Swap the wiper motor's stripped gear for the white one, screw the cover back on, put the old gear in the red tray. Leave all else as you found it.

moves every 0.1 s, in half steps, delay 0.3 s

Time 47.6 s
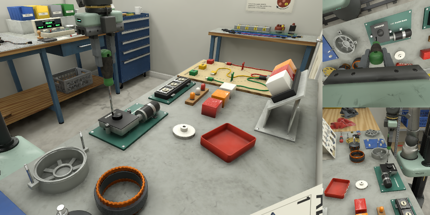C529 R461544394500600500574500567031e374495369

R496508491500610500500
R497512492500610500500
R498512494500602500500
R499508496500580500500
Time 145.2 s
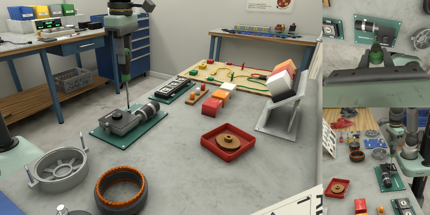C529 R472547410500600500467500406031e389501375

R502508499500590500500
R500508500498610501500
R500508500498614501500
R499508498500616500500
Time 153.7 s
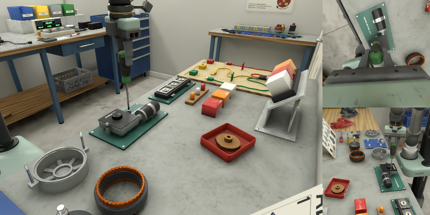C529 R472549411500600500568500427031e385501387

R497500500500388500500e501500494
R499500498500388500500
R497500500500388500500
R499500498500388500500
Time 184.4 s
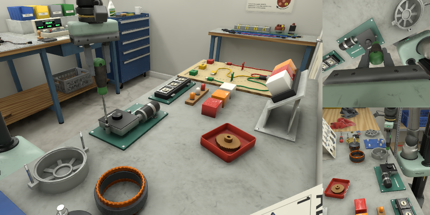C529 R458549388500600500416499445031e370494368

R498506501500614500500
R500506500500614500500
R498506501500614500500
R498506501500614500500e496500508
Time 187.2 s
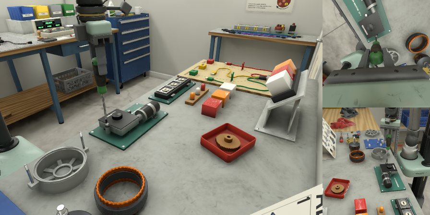C529 R458548389500600500563500422031e370494370

R496500501500388500500
R497500502500388500500
R499498498500388500500
R499500498501388502500
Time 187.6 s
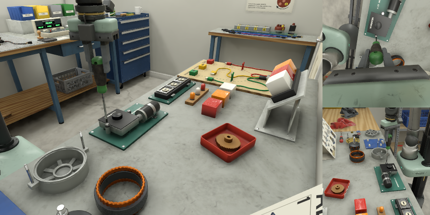C529 R458548390500600500600500492031e370494369

R499500498500388500500
R499500498500388500500
R499500498500388500500
R499500498500388500500
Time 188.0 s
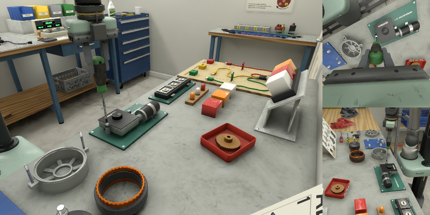C529 R457547389500600500571500570031e369494369

R499500498500388500500
R500500497500388500500
R500500497500388500500
R502498499499388498500
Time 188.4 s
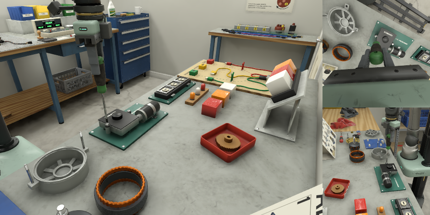C529 R457547389500600500494500600031e369494368

R503498498499388498500
R502500499500388500500
R502500499500388500500
R502500499500388500500
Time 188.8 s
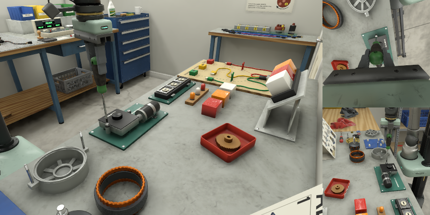C529 R457547388500600500421500561031e369494368

R503502500500388500500e500500507
R503504500500396500500
R500508503499434498500
R500512497499486498500
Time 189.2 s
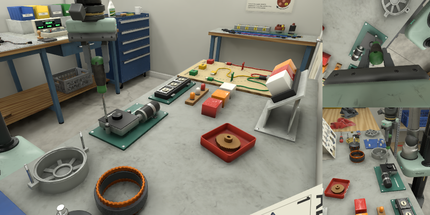C529 R458548388500600500402500480031e370494368

R500508500500544500500
R500506500500590500500
R497506500500610500500
R497506500502614499500
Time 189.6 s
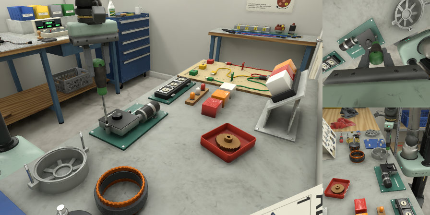C529 R458549388500600500414500449031e369494369

R498506501500614500500
R500506503500614500500
R500506503500614500500
R500506503500614500500
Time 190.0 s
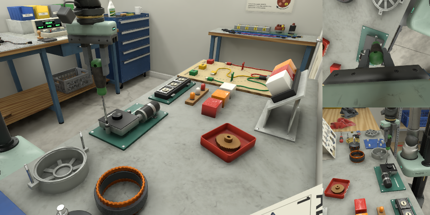C529 R457549388500600500404500528031e369494368

R500506503500614500500
R500506503502614499500
R501506502502616499500
R502506503500614500500
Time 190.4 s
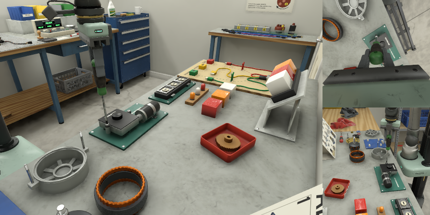C529 R457549389500600500458500591031e369494369

R502506503500614500500
R501506502500614500500
R503506500500614500500
R503506500500614500500
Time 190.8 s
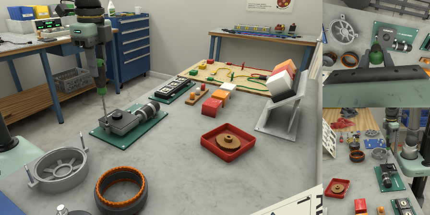C529 R457549389500600500541500591031e369494369

R503506500500616500500
R503506500500614500500
R503506500500614500500
R503506500500614500500
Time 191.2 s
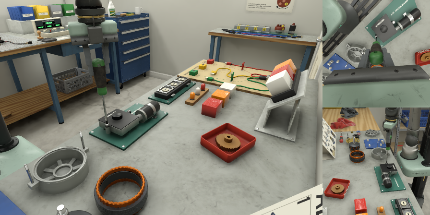C529 R457549390500600500596500529031e369494369

R502506499500614500500
R502506499500606500500
R500506500500568500500
hold
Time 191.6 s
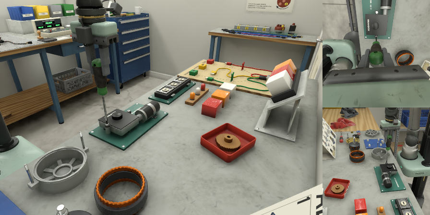C529 R458549389500600500585500447031e370494369

hold
hold
R500496500
R500490500501494502500
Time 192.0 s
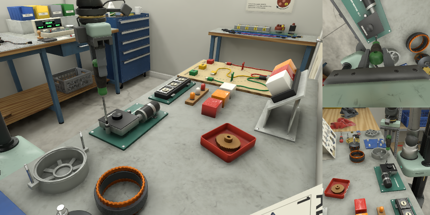C529 R458549389500600500557500418031e370494369

R500490500500454500500
R500496500500410500500
R498498501500392500500
R497498502500388500500
R496498501500388500500
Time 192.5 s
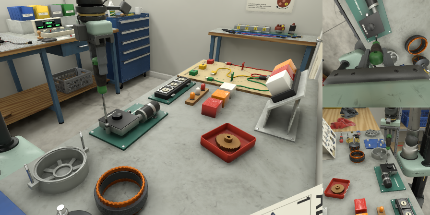C529 R458548389500600500569500427031e370494369

R498500501500388500500
R499500498500388500500
R497500500500388500500
R497500500500388500500
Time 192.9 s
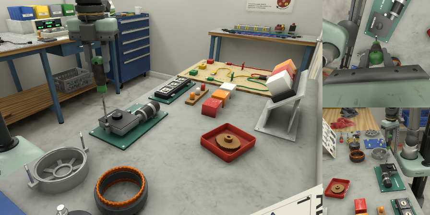C529 R457547390500600500600500503031e369494369

R499500498498388501500
R499500498498388501500
R500500497500388500500
R500500497501388502500
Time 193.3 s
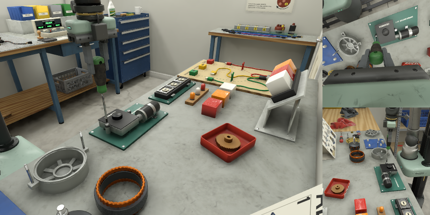C529 R457548389500600500563500577031e369494368

R500500497500388500500
R500500497500388500500
R500500497500388500500
R502500499500388500500e500500507
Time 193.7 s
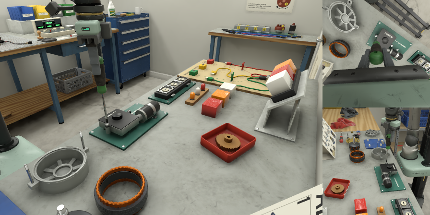C529 R457548389500600500483500599031e369494368

R502500499500388500500
R501498502500388500500
R503500498499390498500
R503502500500388500500
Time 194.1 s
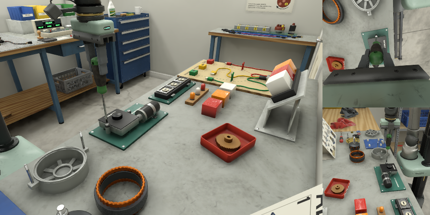C529 R457548388500600500415500552031e369494368

R503504500500394500500
R502508499500436500500
R498510501500486500500
R498508501500544500500
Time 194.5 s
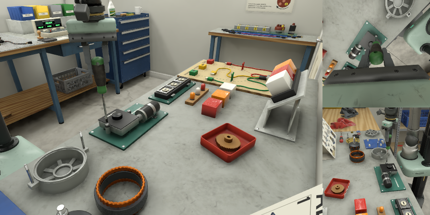C529 R458548388500600500405500469031e370494369

R497506500500590500500
R497506500500610500500
R498506501500614500500
R498506501500614500500
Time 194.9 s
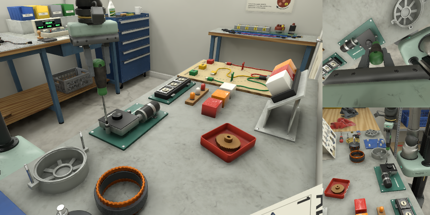C529 R458549388500600500410500456031e370494368

R498506501500614500500
R498506501500614500500
R501506502500614500500
R501506502500614500500
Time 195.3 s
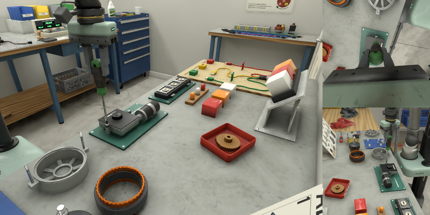C529 R457549388500600500407500538031e369494368

R501506502500614500500
R500506503500614500500
R500506503500614500500
R501506502500614500500
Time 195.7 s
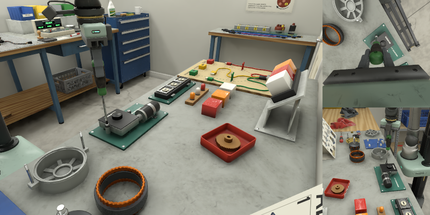C529 R457549389500600500468500595031e369494369

R501506502500616500500
R503506500500616500500
R503506500500614500500
R503506500500614500500
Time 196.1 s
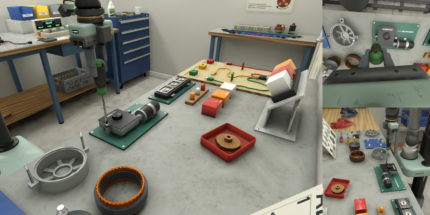C529 R457549389500600500550500587031e369494369

R503506500500614500500
R503506500500614500500
R503506500500614500500
R502506499500614500500
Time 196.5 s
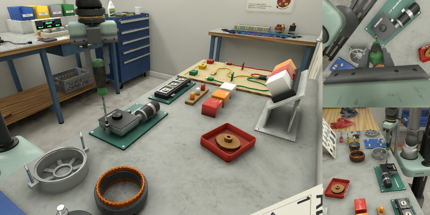C529 R457549390500600500598500518031e369494369

R503506498502606499500
R502506499500568500500
hold
hold
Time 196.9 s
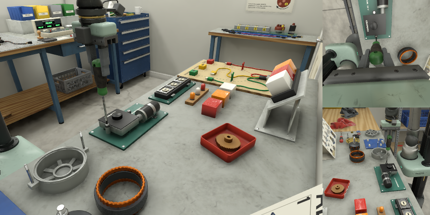C529 R458549389500600500578500438031e370494369

hold
R500496500
R500490500500494500500
R498490501500454500500
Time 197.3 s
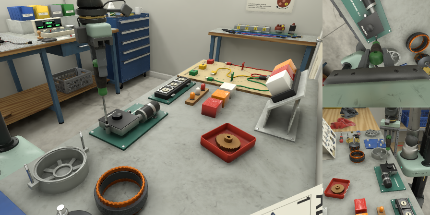C529 R458549389500600500557500418031e370494369

R498494501500410500500
R498498501500392500500
R497500500501390502500
R498500501501388502500
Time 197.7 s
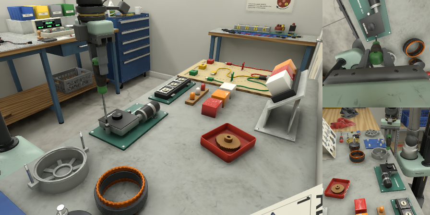C529 R458548390500600500576500435031e370494369

R498500501500388500500
R497500500500388500500
R497500500500388500500
R498500497500388500500
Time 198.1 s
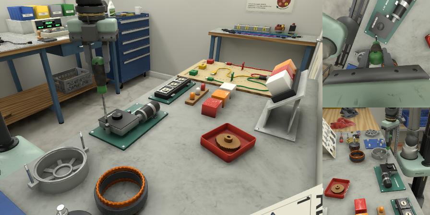C529 R458548390500600500599500513031e370494369

R499500498500388500500
R499500498500388500500
R499500498500388500500
R500500497500388500500
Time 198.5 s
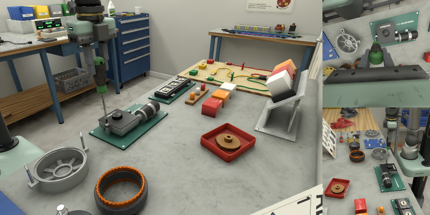C529 R457548389500600500555500584031e369494368

R500500497498388501500
R500500497498388501500e500502507
R500498497500388500500
R503498500500388500500
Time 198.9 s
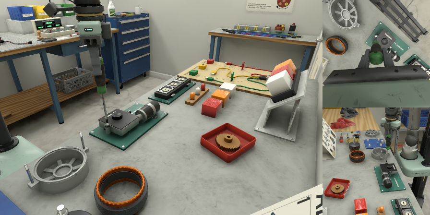C529 R457548389500600500473500596031e369494368

R503500498500388500500
R502500499500388500500
R502500499500388500500
R503500500500388500500
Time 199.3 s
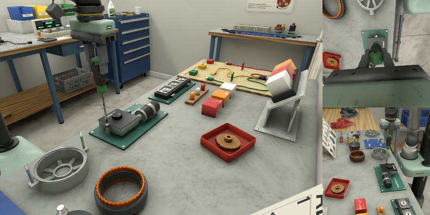C529 R457548388500600500409500542031e369494369

R503504500500396500500
R501508502500436500500
R500512500502486499500
R499510498502544499500
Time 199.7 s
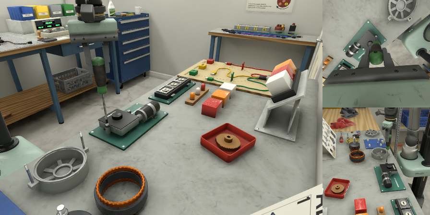C529 R458548388500600500408500460031e370494368

R497506500500590500500
R498506501500610500500
R498506501500614500500
R498506501500614500500
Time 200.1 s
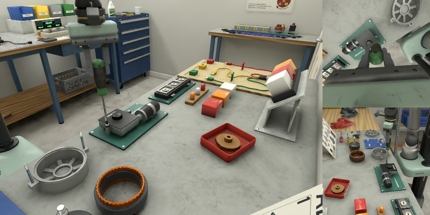C529 R458549388500600500406500465031e369494368

R498506501500614500500
R498506501500614500500
R500506503500614500500
R500506503500614500500
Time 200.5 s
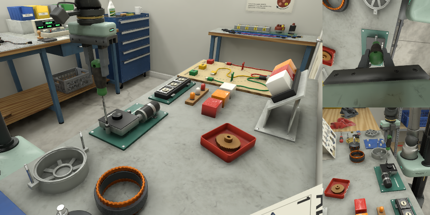C529 R457549388500600500412500547031e369494368

R500506503500614500500
R501506502500614500500
R501506502500614500500
R501506502500614500500
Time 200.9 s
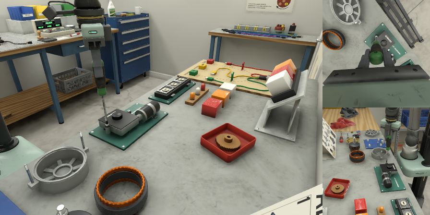C529 R457549389500600500478500598031e369494368

R501506502500616500500
R503506500500616500500
R503506500500614500500
R503506500500614500500
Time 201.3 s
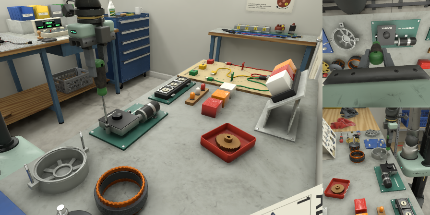C529 R457549389500600500559500581031e369494369

R503506500500614500500
R503506500500614500500
R503506500500616500500
R502506499500614500500
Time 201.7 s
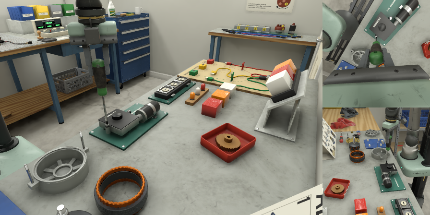C529 R458549390500600500600500508031e369494369

R502506499500606500500
R502506499500568500500
hold
hold
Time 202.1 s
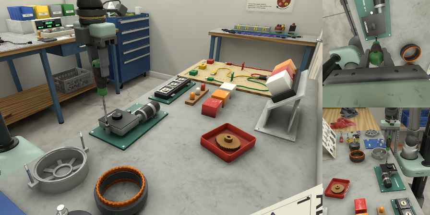C529 R458550389500600500572500431031e370494369

hold
R500496500
R500490500500494500500
R498490501500454500500
R498494501500412500500
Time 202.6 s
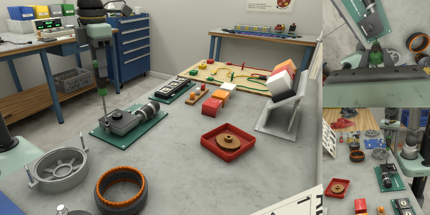C529 R458550389500600500557500418031e370494369

R498498501500392500500
R497500502500388500500
R497500500501388502500
R497500500501388502500
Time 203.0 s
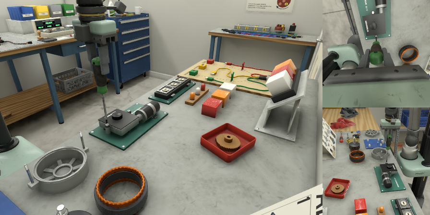C529 R458548389500600500587500451031e370494369

R497500500500388500500
R497500500500388500500
R499500498500388500500
R500500497500388500500
